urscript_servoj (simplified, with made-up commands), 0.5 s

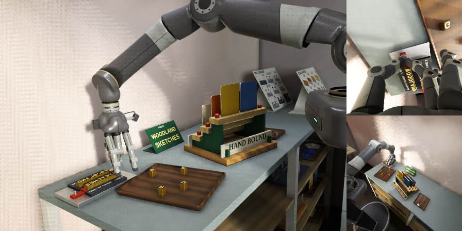R joints 18 66 17 60 -37 65 -155, 762 -119 941, 1 0 -100, -74 68 0, 0, tips 0 -11 176, 30 98 175, 0 11 179, -30 96 176. Torso joints 899. Base. Camera 293 763 1297, 27 -94 -21, -96 -26 -5
servoj([0.3194, 1.1550, 0.2993, 1.0553, -0.6385, 1.1339, -2.7123])
rq_move(255)
set_thumb([0.000, -0.011, 0.176])
set_index([0.030, 0.098, 0.175])
set_middle([0.000, 0.011, 0.179])
set_ring([-0.030, 0.096, 0.176])
set_torso([0.899])
set_base([0.000, 0.000, 0.0000])

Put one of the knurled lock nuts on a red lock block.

servoj([0.2248, 1.1518, 0.1193, 1.0303, -0.4488, 1.1321, -1.8122])
set_thumb([0.000, -0.001, 0.172])
set_middle([0.000, -0.006, 0.172])
set_base([0.000, 0.000, -0.0002])
